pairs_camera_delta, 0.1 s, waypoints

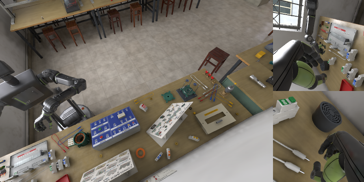R -985 775 987, 6 52 85, 56 69 -46, 9, tips 17 30 106, 18 64 107, 6 44 75, -9 40 66, -21 39 59. L -645 264 894, 7 91 40, 100 -9 1, 24, tips 15 -27 125, 21 -66 125, 4 -67 125, -12 -67 122, -28 -70 109. Base. Camera 2018, -4 -51 -86

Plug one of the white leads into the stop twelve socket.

R: position x=-4 y=+22 z=+28 rotation rx=-0.2 ry=-0.1 rz=+0.1 grip=+1 thumb thumb_x=+0 thumb_y=+0 thumb_z=+0 index index_x=+0 index_y=+0 index_z=+0 middle middle_x=+0 middle_y=+0 middle_z=+0 ring ring_x=+0 ring_y=+0 ring_z=+0 little little_x=+0 little_y=+0 little_z=+0 | L: position x=+0 y=+1 z=+0 rotation rx=+0.1 ry=+0.0 rz=+0.0 grip=+1 thumb thumb_x=+0 thumb_y=+0 thumb_z=+0 index index_x=+0 index_y=+0 index_z=+0 middle middle_x=+0 middle_y=+0 middle_z=+0 ring ring_x=+0 ring_y=+0 ring_z=+0 little little_x=+0 little_y=+0 little_z=+0 | base forward=+0 left=+0 turn_left=+0.0
